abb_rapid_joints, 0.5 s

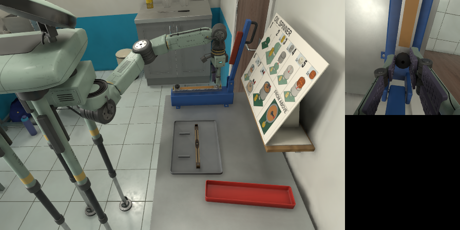R joints -61 107 86 69 -104 -100 -14, 776 263 137, 0 0 -100, -8 100 0, 23. Torso joints 609. Base. Camera 554 -779 778, -2 77 -63, 100 -4 -8
MoveAbsJ [-61.5,106.9,86.0,69.0,-104.3,-99.6,-13.8], vmax, fine, tool0;
g_MoveTo 23.4;
Set_torso [609.0];
Set_base [0.0,0.0,0.0];

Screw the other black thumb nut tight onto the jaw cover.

MoveAbsJ [-61.5,106.4,86.2,69.3,-103.9,-99.2,-14.0], vmax, fine, tool0;
g_MoveTo 18.8;
Set_base [0.0,-0.1,0.0];
